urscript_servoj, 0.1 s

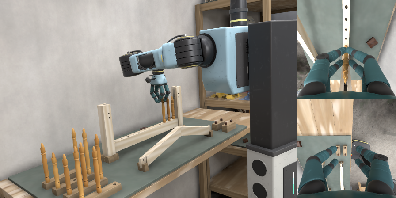R joints 89 88 -75 121 -83 103 19, 372 -371 312, 0 0 -100, -97 -26 0, 43, tips 19 -30 131, 19 30 131, -19 30 131, -19 -30 131. L joints 82 22 -82 81 -98 93 73, 517 69 214, 0 0 -100, 97 25 0, 0, tips 19 6 130, 19 -7 130, -19 -15 131, -19 13 132. Torso joints 749. Base. Camera -686 858 485, 84 -50 -18, -52 -85 -8
servoj([1.5560, 1.5380, -1.3007, 2.1072, -1.4414, 1.7895, 0.3243]) # right
rq_move(156) # right
set_thumb([0.019, -0.030, 0.131]) # right
set_index([0.019, 0.030, 0.131]) # right
set_middle([-0.019, 0.030, 0.131]) # right
set_ring([-0.019, -0.030, 0.131]) # right
servoj([1.4241, 0.3892, -1.4355, 1.4222, -1.7187, 1.6286, 1.2771]) # left
rq_move(255) # left
set_thumb([0.019, 0.006, 0.130]) # left
set_index([0.019, -0.007, 0.130]) # left
set_middle([-0.019, -0.015, 0.131]) # left
set_ring([-0.019, 0.013, 0.132]) # left
set_torso([0.749])
set_base([0.000, 0.000, 0.0000])

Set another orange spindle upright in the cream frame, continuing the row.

rq_move(155) # right
servoj([1.4238, 0.3892, -1.4354, 1.4213, -1.7191, 1.6279, 1.2762]) # left
set_thumb([0.019, 0.007, 0.130]) # left
set_index([0.019, -0.006, 0.129]) # left
set_middle([-0.019, -0.011, 0.129]) # left
set_ring([-0.019, 0.008, 0.129]) # left
set_base([0.000, 0.000, -0.0005])
